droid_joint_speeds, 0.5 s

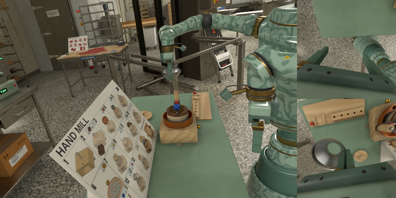R joints 110 45 -108 86 -111 101 15, 529 -289 237, 0 0 -100, 14 99 0, 3. L joints 116 79 -111 133 126 -106 64, 334 331 219, 0 1 -100, -39 -92 0, 108. Torso joints 378. Base. Camera 582 825 598, 8 -91 -41, -99 -2 -14

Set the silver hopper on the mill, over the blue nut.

[0.06, -0.45, 0.11, 0.09, 0.08, 0.06, -0.22, 1.00, 0.00, 0.00, 0.00, 0.00, 0.00, 0.00, 0.00, 0.02, 0.000, 0.000, 0.000, 0.000]
